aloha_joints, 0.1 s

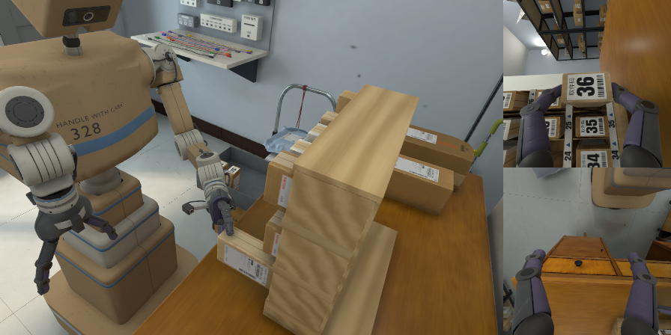R joints 125 42 -105 121 -84 22 76, 349 -281 406, 0 0 -100, 0 100 0, 126, tips 0 -74 146, 0 74 147. L joints 33 -7 -31 80 -15 -16 13, 574 -99 420, 70 -71 0, 1 1 -100, 64, tips 0 40 146, 0 -41 146. Torso joints 360. Base. Camera 786 -456 915, -36 73 -58, 86 50 8
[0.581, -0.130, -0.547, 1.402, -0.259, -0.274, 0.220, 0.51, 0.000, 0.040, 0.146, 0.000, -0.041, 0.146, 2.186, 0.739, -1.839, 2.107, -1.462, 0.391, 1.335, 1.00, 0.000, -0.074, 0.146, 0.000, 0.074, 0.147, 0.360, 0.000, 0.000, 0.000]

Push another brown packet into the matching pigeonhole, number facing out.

[0.740, -0.163, -0.511, 1.124, -0.287, -0.144, 0.229, 0.40, 0.000, 0.006, 0.136, 0.000, 0.008, 0.128, 2.186, 0.739, -1.839, 2.107, -1.462, 0.391, 1.335, 1.00, 0.000, -0.074, 0.146, 0.000, 0.074, 0.147, 0.360, 0.000, 0.000, 0.000]
